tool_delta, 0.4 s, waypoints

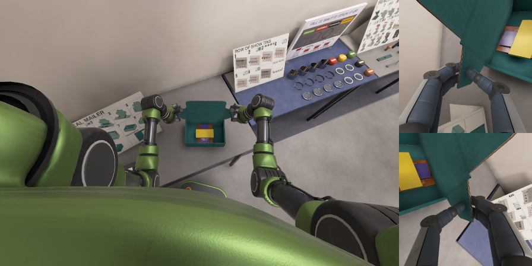R 187 817 473, -33 73 60, 26 -54 80, 0, tips 0 -9 144, 12 7 146, -12 6 146. L -118 817 473, 32 73 60, 27 54 -80, 0, tips 0 9 144, 12 -7 146, -12 -8 146. Base. Camera 1015, 0 92 38, 100 0 0

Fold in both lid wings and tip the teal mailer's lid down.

R504489492496481531500t500518491i500485492m500485492 L504512492503481470500t500481490i500514494m500515493 B500500500
